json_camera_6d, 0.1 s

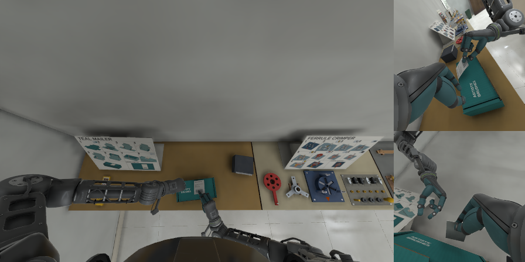R 17 345 730, -46 -58 68, -2 -75 -66, 0, tips 15 40 124, 17 50 125, 6 45 63, -10 43 56. L -98 318 742, 1 36 93, -96 26 -9, 7, tips 15 -31 124, 15 -63 125, 6 -43 75, -10 -40 67. Base. Head 0 69. Camera 1696, 0 -36 -93
{"right": {"position": [0.017, 0.345, 0.730], "rotation": [-0.888, 0.312, -0.337, -0.016, -0.755, -0.656], "gripper": 0.000, "thumb": [0.015, 0.040, 0.124], "index": [0.017, 0.050, 0.125], "middle": [0.006, 0.045, 0.063], "ring": [-0.010, 0.043, 0.056]}, "left": {"position": [-0.098, 0.318, 0.742], "rotation": [0.272, 0.896, -0.352, -0.962, 0.256, -0.092], "gripper": 0.007, "thumb": [0.015, -0.031, 0.124], "index": [0.015, -0.063, 0.125], "middle": [0.006, -0.043, 0.075], "ring": [-0.010, -0.040, 0.067]}, "base": [0.000, 0.000, 0.000], "head": [-0.001, 1.199]}

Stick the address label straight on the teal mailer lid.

{"right": {"position": [0.018, 0.350, 0.737], "rotation": [-0.878, 0.297, -0.376, 0.026, -0.755, -0.656], "gripper": 0.000, "thumb": [0.017, 0.050, 0.121], "index": [0.019, 0.038, 0.120], "middle": [0.006, 0.044, 0.063], "ring": [-0.010, 0.043, 0.056]}, "left": {"position": [-0.078, 0.320, 0.743], "rotation": [0.272, 0.895, -0.352, -0.962, 0.257, -0.092], "gripper": 0.007, "thumb": [0.015, -0.031, 0.124], "index": [0.015, -0.063, 0.125], "middle": [0.005, -0.043, 0.074], "ring": [-0.010, -0.041, 0.066]}, "base": [0.000, 0.000, 0.000], "head": [-0.001, 1.199]}
